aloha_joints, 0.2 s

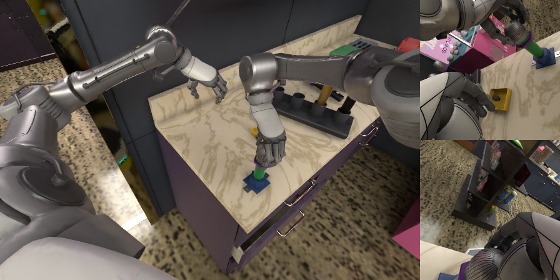R joints 104 1 -113 46 -49 104 3, 542 108 173, -1 1 -100, -63 -77 0, 58, tips 13 14 134, 25 88 136, 6 88 135, -11 88 132. L joints 29 70 -16 116 86 -67 -37, 616 360 225, 30 9 -95, -32 95 -2, 60, tips 12 -13 134, 25 -89 135, 6 -89 135, -11 -89 131. Torso joints 841. Base. Camera 125 46 639, 58 36 -73, 52 -85 0
[0.512, 1.214, -0.285, 2.024, 1.508, -1.169, -0.642, 0.58, 0.012, -0.013, 0.134, 0.025, -0.089, 0.135, 0.006, -0.089, 0.135, -0.011, -0.089, 0.131, 1.818, 0.018, -1.971, 0.795, -0.847, 1.810, 0.051, 0.56, 0.013, 0.014, 0.134, 0.025, 0.088, 0.136, 0.006, 0.088, 0.135, -0.011, 0.088, 0.132, 0.841, 0.000, 0.000, 0.000]

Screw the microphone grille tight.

[0.513, 1.214, -0.285, 2.025, 1.508, -1.170, -0.640, 0.58, 0.013, -0.012, 0.134, 0.024, -0.089, 0.135, 0.006, -0.088, 0.135, -0.011, -0.090, 0.131, 1.910, 0.015, -1.983, 0.949, -1.031, 1.727, -0.264, 0.56, 0.012, 0.014, 0.134, 0.025, 0.087, 0.136, 0.006, 0.088, 0.135, -0.011, 0.088, 0.132, 0.841, 0.000, 0.000, 0.000]
